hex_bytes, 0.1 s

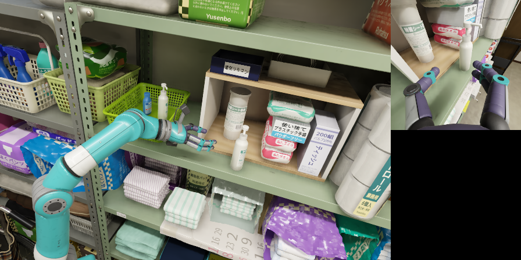R 76 399 614, 92 26 28, 29 0 -96, 58, tips 0 -36 122, 10 36 123, -10 35 123. Camera 1890, 5 52 85, 99 -10 0

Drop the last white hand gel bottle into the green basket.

8018428427C37FD81F744800800800800800800800800800
